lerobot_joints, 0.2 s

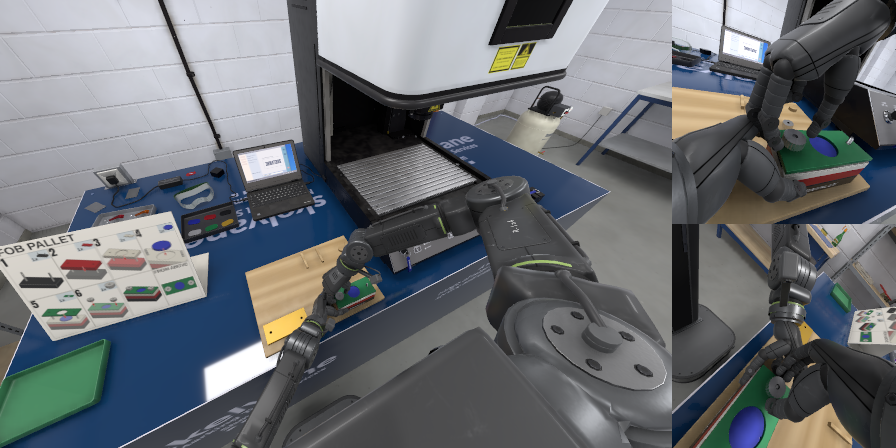R joints 73 53 -113 106 89 -36 -45, 391 -176 87, 1 -17 -99, -2 99 -17, 30, tips 13 17 104, 20 61 105, 5 59 105, -8 34 52, -18 33 46. L joints 3 -1 -49 77 0 -15 70, 389 -181 40, 0 -84 -54, -100 0 0, 51, tips 13 -9 105, 20 -73 105, 5 -73 105, -8 -36 48, -18 -35 44. Torso joints 913. Base. Head -26 47. Camera 126 -37 723, 61 -30 -73, -44 -90 0
{"right_j1.pos": 72.8, "right_j2.pos": 53.2, "right_j3.pos": -113.4, "right_j4.pos": 105.9, "right_j5.pos": 88.8, "right_j6.pos": -36.1, "right_j7.pos": -45.4, "right_grip.pos": 38, "right_thumb_x.pos": 13.2, "right_thumb_y.pos": 17.1, "right_thumb_z.pos": 104.3, "right_index_x.pos": 19.9, "right_index_y.pos": 60.6, "right_index_z.pos": 105.2, "right_middle_x.pos": 5.1, "right_middle_y.pos": 59.3, "right_middle_z.pos": 104.6, "right_ring_x.pos": -8.2, "right_ring_y.pos": 33.7, "right_ring_z.pos": 52.0, "right_little_x.pos": -17.6, "right_little_y.pos": 32.5, "right_little_z.pos": 46.2, "left_j1.pos": 2.7, "left_j2.pos": -0.8, "left_j3.pos": -48.8, "left_j4.pos": 77.3, "left_j5.pos": 0.3, "left_j6.pos": -15.5, "left_j7.pos": 70.2, "left_grip.pos": 64, "left_thumb_x.pos": 12.9, "left_thumb_y.pos": -8.7, "left_thumb_z.pos": 104.5, "left_index_x.pos": 20.0, "left_index_y.pos": -72.5, "left_index_z.pos": 105.4, "left_middle_x.pos": 5.3, "left_middle_y.pos": -72.5, "left_middle_z.pos": 105.0, "left_ring_x.pos": -8.3, "left_ring_y.pos": -35.9, "left_ring_z.pos": 47.9, "left_little_x.pos": -18.1, "left_little_y.pos": -34.6, "left_little_z.pos": 43.5, "t1.pos": 913.3, "forward.pos": 0.0, "left.pos": 0.0, "turn_left.pos": 0.0, "pan.pos": -26.0, "tilt.pos": 47.0}

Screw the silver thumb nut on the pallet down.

{"right_j1.pos": 72.3, "right_j2.pos": 47.1, "right_j3.pos": -110.7, "right_j4.pos": 98.1, "right_j5.pos": 103.3, "right_j6.pos": -53.1, "right_j7.pos": -86.9, "right_grip.pos": 28, "right_thumb_x.pos": 13.2, "right_thumb_y.pos": 25.1, "right_thumb_z.pos": 103.3, "right_index_x.pos": 19.9, "right_index_y.pos": 57.6, "right_index_z.pos": 105.2, "right_middle_x.pos": 5.1, "right_middle_y.pos": 56.3, "right_middle_z.pos": 104.6, "right_ring_x.pos": -8.2, "right_ring_y.pos": 33.8, "right_ring_z.pos": 55.1, "right_little_x.pos": -18.0, "right_little_y.pos": 32.5, "right_little_z.pos": 49.6, "left_j1.pos": 2.6, "left_j2.pos": -0.8, "left_j3.pos": -48.8, "left_j4.pos": 77.5, "left_j5.pos": 0.0, "left_j6.pos": -15.5, "left_j7.pos": 70.1, "left_grip.pos": 45, "left_thumb_x.pos": 15.9, "left_thumb_y.pos": -41.7, "left_thumb_z.pos": 96.5, "left_index_x.pos": 18.0, "left_index_y.pos": -54.5, "left_index_z.pos": 103.4, "left_middle_x.pos": 5.3, "left_middle_y.pos": -53.5, "left_middle_z.pos": 101.0, "left_ring_x.pos": -8.3, "left_ring_y.pos": -36.0, "left_ring_z.pos": 47.0, "left_little_x.pos": -18.1, "left_little_y.pos": -35.4, "left_little_z.pos": 42.6, "t1.pos": 913.4, "forward.pos": 0.1, "left.pos": 0.0, "turn_left.pos": 0.0, "pan.pos": -26.0, "tilt.pos": 47.0}
